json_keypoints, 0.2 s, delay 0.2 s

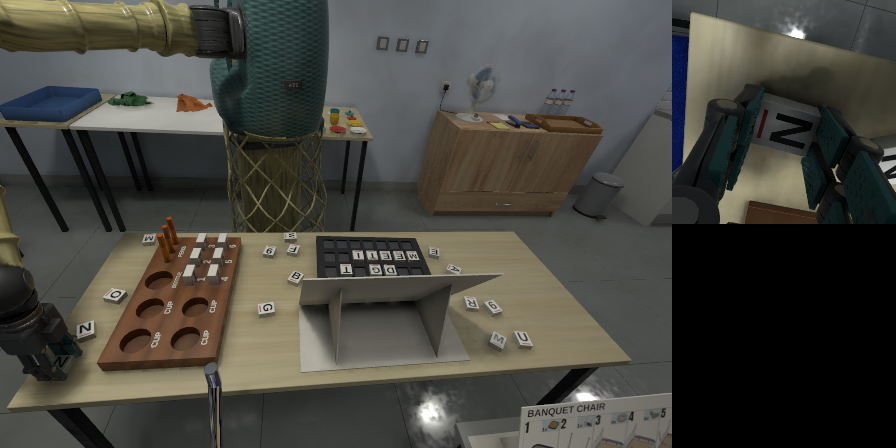R 658 -670 26, 0 0 -100, -93 37 0, 41. Base. Camera 1206 -333 705, -71 38 -59, 41 91 9
{"arm": {"points": [657.8, -669.7, 146.3, 686.7, -680.8, 26.3, 629.7, -658.4, 26.2]}, "base": [0.0, 0.0, 0.000]}

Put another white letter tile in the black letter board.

{"arm": {"points": [658.4, -649.8, 197.7, 683.3, -657.7, 77.8, 634.1, -643.0, 77.6]}}
